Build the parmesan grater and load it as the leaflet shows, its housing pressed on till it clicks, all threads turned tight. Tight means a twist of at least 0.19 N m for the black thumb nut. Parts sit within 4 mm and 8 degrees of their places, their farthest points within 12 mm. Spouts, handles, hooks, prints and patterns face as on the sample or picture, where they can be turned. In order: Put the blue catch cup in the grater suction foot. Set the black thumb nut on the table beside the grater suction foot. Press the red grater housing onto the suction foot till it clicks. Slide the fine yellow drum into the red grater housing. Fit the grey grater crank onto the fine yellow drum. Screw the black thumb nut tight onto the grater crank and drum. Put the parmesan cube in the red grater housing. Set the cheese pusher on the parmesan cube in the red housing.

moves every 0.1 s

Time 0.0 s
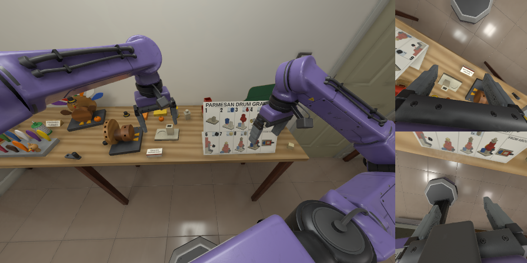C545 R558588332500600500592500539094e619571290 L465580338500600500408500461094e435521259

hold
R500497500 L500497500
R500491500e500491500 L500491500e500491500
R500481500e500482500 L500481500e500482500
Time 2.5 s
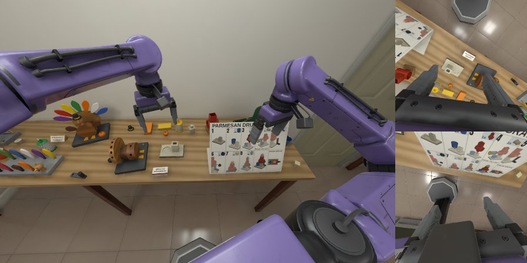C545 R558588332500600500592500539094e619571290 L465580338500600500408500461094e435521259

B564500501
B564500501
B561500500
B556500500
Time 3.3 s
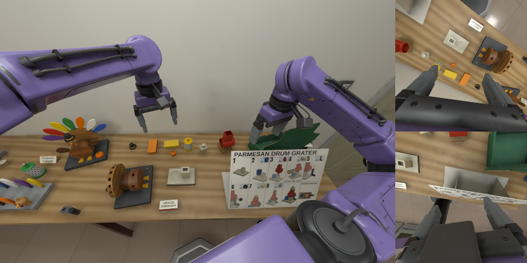C545 R558589332500600500592500539094e620571288 L465580337500600499408500461094e435521258

hold
hold
hold
hold
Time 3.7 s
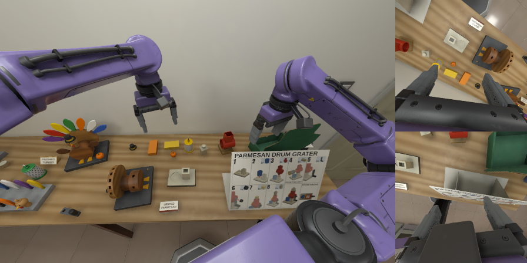C545 R558588332500600500592500539094e619571290 L465580338500600500408500461094e435521260

hold
hold
hold
hold
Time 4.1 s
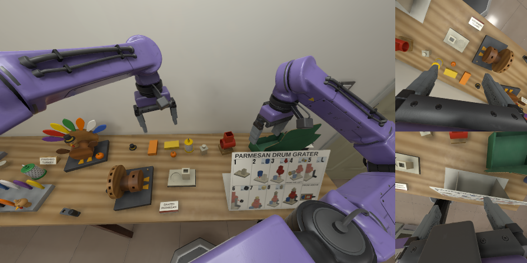C545 R558588332500600500592500539094e620571289 L465580338500600500408500461094e435521259

hold
hold
hold
R511503503 L489505497500506499500
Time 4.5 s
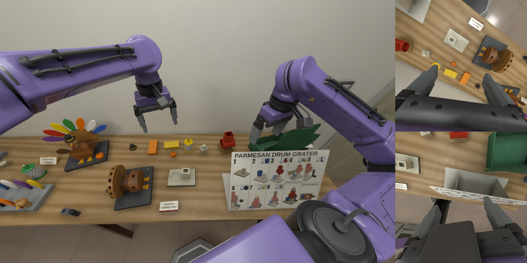C545 R558588332500600500592500539094e619571290 L465580338500600500408500461094e435521259

R523506506500500500486 L477511493500512498500
R540507510 L461516488500519496500
R553507514 L448520485499524495460
R562508516501502500500 L439523483499527494460
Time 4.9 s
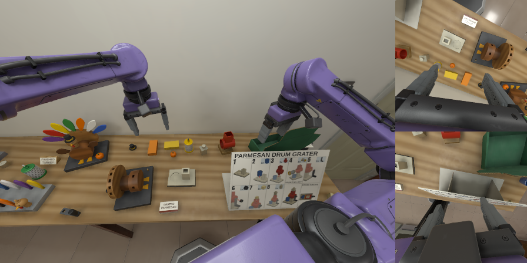C545 R568590335500600500592500539080e622571282 L455584335503600500403503477089e425521257

R567511517502504499500 L436525482500528494463e438512483
R569514516504508499500 L436526481501529494500e438517481
R569516515506512499500 L436526481501530494500e440522480
R569519514508515499500 L436527481502531494500e443526480
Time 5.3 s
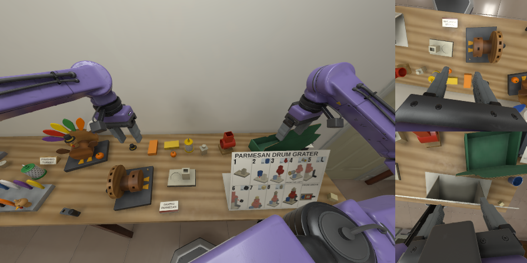C545 R588594340500600503594499533080e625574271 L436592329510599498401510508052e406525251

R569522514508516499500 L436529481502532494500e446530480
R568525513509517500500 L437533482503534493500
R567527513509517500500 L439535482504536492500
R566529512509516501500 L441539483505538491500
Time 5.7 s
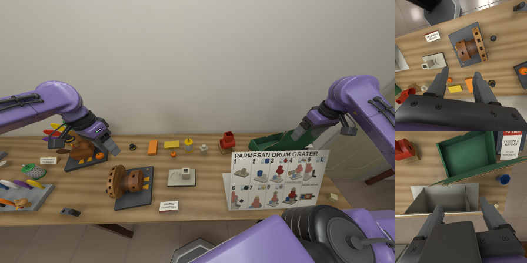C545 R610601345501599512599497516080e626580263 L416602324517599497411517543052e389535244

R565532511508516501500 L444542483506540491500
R564534510508515501500 L448547484507543490500
R563537510507514501500 L453551485509545489500
R561540509507512500500 L461557488511547488500e477549492
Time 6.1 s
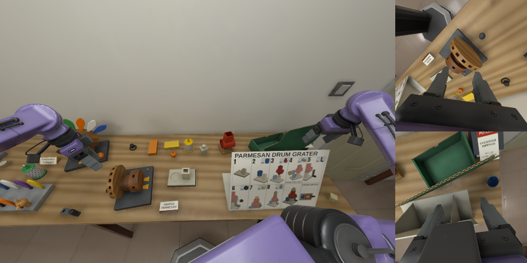C545 R630611348501598519600499499080e625588259 L399615319526596494441520578052e379548240

R559542508506511500500 L468562490512547488500e482549496
R557545507505509500500 L478567492513546488500e487549501
R554548507504507500500 L485569494514544488500
R551551506e496516509 L491570496514539489500
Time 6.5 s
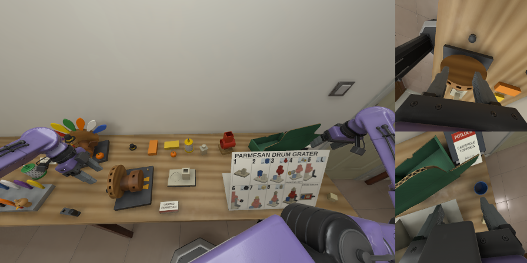C545 R647625350503597524599500489080e624593259 L391636316535593491489513598052e374564239

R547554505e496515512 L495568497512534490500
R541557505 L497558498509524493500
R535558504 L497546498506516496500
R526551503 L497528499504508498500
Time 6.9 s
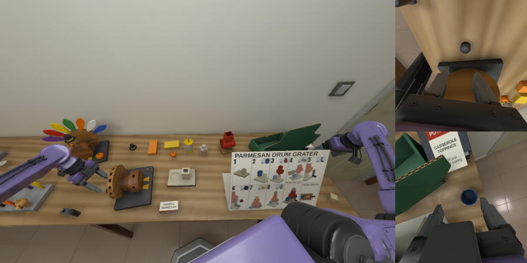C545 R661643352503597525599501487080e623597263 L390655315541591490520502598052e374575243

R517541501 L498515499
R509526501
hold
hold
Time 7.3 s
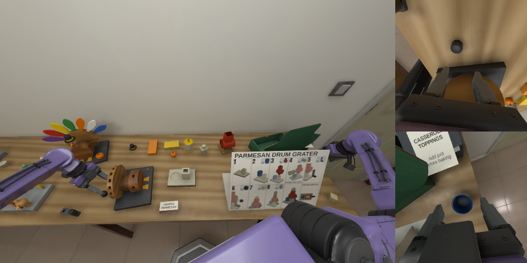C545 R665653352503597525599500487080e622598265 L389658315541591490523500597052e374577243

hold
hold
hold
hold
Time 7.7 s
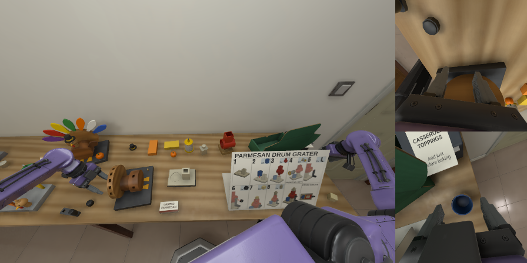C545 R665653353504597526599500487080e622598265 L389658315541591490523500597052e374577243

hold
L492497494500496502500
L483493487500490505500
L471489478500483508500
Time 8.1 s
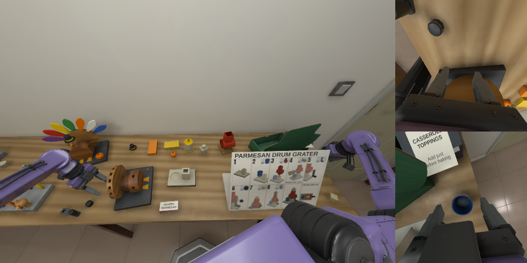C545 R665654352504597525599500487080e622598265 L386657313539592492517501598052e373576241

L463487472501478510500
L459491468501476511500e485492450
Re499503501 L460498469501476510500
L469508477501482508500
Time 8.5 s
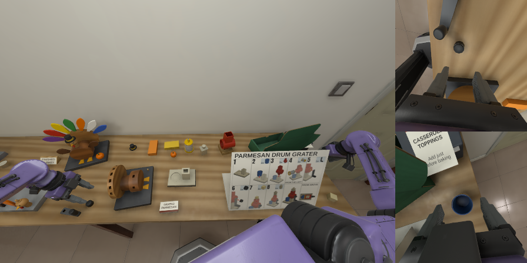C545 R665654353504597526599500487080e622598265 L374655304529596502492500600052e369573227

L480514485500488505500
L490513493500494503500
hold
hold
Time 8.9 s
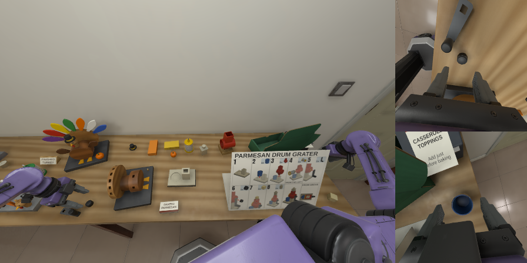C545 R665654353504597526599500487080e622599265 L370659301526597504485500599052e368574222

hold
hold
hold
R500508499 L500508500500499500500
